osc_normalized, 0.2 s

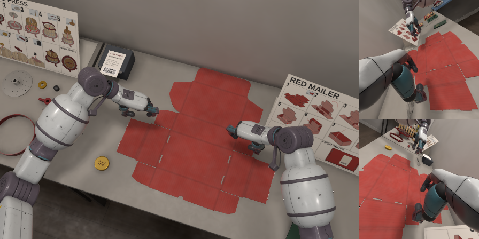R 794 -152 925, 1 11 -99, 28 95 11, 27, tips 24 25 133, 25 91 135, 8 54 93. L 770 236 924, 1 -11 -99, -29 95 -10, 27, tips 24 -25 133, 25 -91 135, 8 -54 93. Base. Camera 325 -127 2194, 35 16 -92, 35 -94 -3

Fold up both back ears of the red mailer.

[0.043, -0.075, -0.120, 0.016, -0.004, 0.175, 0.55, 0.000, 0.000, 0.000, 0.000, 0.000, 0.000, 0.000, 0.000, 0.000, 0.108, -0.111, -0.112, -0.013, -0.021, -0.178, 0.54, 0.000, 0.000, 0.000, 0.000, 0.000, 0.000, 0.000, 0.000, 0.000, 0.000, 0.000, 0.000]
